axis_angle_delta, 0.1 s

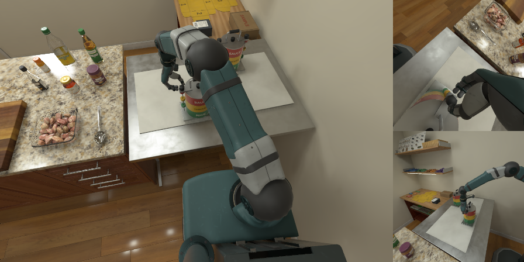R 627 207 242, 3 -60 -80, -3 80 -60, 26, tips 15 27 124, 24 67 125, 6 67 125. Base. Head -4 62. Camera 4 169 934, 46 -3 -88, -7 -100 0

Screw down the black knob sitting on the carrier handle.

position: -0.5 -0.2 -0.1; rotation: 0.00 0.00 1.00 28.4; thumb: 0.0 0.0 0.0; index: 0.0 -0.1 0.0; middle: 0.0 0.0 0.0
base: 0.0 0.0 0.0
